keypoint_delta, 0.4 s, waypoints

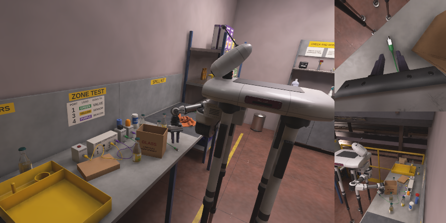R 117 647 1236, 9 96 -28, -85 -7 -53, 32. Base. Camera 1562, 3 32 95, 100 -9 0

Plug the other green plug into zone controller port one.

R500542480494498496512499503 B500500500
